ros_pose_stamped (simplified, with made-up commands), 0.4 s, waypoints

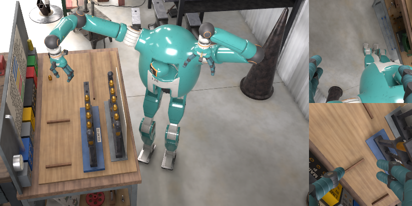R 437 -485 1140, -3 9 -100, 7 99 9, 54, tips 0 -36 146, 12 35 147, -12 35 147. L 276 208 1276, 0 0 -100, 0 -100 0, 126, tips 0 75 145, 12 -74 147, -12 -74 147. Base. Camera 1637 293 2446, -66 -15 -73, -28 96 6
right_pose: {position: {x: 0.4365, y: -0.4852, z: 1.1404}, orientation: {x: -0.037, y: -0.998, z: -0.046, w: 0.016}}
right_gripper: {position: 0.0543}
right_thumb: {thumb_x: 0.0000, thumb_y: -0.0361, thumb_z: 0.1455}
right_index: {index_x: 0.0115, index_y: 0.0354, index_z: 0.1465}
right_middle: {middle_x: -0.0115, middle_y: 0.0352, middle_z: 0.1465}
left_pose: {position: {x: 0.2757, y: 0.2075, z: 1.2757}, orientation: {x: 1.000, y: 0.000, z: -0.001, w: 0.001}}
left_gripper: {position: 0.1261}
left_thumb: {thumb_x: 0.0000, thumb_y: 0.0751, thumb_z: 0.1454}
left_index: {index_x: 0.0115, index_y: -0.0740, index_z: 0.1466}
left_middle: {middle_x: -0.0115, middle_y: -0.0740, middle_z: 0.1466}
base: {forward: 0.0000, left: 0.0000, turn_left: 0.000}

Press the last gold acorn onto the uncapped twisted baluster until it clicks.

right_pose: {position: {x: 0.3617, y: -0.5960, z: 1.0813}, orientation: {x: -0.068, y: -0.998, z: -0.014, w: 0.005}}
right_thumb: {thumb_x: 0.0000, thumb_y: -0.0357, thumb_z: 0.1456}
right_index: {index_x: 0.0115, index_y: 0.0354, index_z: 0.1463}
right_middle: {middle_x: -0.0115, middle_y: 0.0355, middle_z: 0.1465}
left_pose: {position: {x: 0.2759, y: 0.2077, z: 1.2754}, orientation: {x: 1.000, y: 0.000, z: -0.001, w: 0.000}}
base: {forward: 0.0001, left: 0.0001, turn_left: 0.000}
